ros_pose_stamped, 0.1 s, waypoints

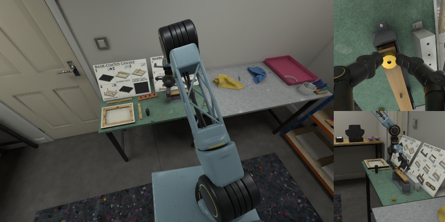R 838 61 114, 7 -1 -100, 96 -25 7, 18, tips 0 -22 175, 30 95 176, 0 20 177, -30 94 177. Camera 14 193 954, 60 -8 -80, -14 -99 0
pose: {position: {x: 0.8384, y: 0.0606, z: 0.1138}, orientation: {x: 0.791, y: 0.610, z: 0.023, w: 0.027}}
gripper: {position: 0.0181}
thumb: {thumb_x: 0.0000, thumb_y: -0.0218, thumb_z: 0.1748}
index: {index_x: 0.0303, index_y: 0.0947, index_z: 0.1765}
middle: {middle_x: 0.0000, middle_y: 0.0196, middle_z: 0.1770}
ring: {ring_x: -0.0303, ring_y: 0.0939, ring_z: 0.1766}

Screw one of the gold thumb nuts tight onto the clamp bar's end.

pose: {position: {x: 0.8388, y: 0.0606, z: 0.1128}, orientation: {x: 0.790, y: 0.612, z: 0.023, w: 0.028}}
gripper: {position: 0.0035}
thumb: {thumb_x: 0.0000, thumb_y: -0.0188, thumb_z: 0.1738}
index: {index_x: 0.0303, index_y: 0.0943, index_z: 0.1767}
middle: {middle_x: 0.0000, middle_y: 0.0141, middle_z: 0.1760}
ring: {ring_x: -0.0303, ring_y: 0.0940, ring_z: 0.1765}
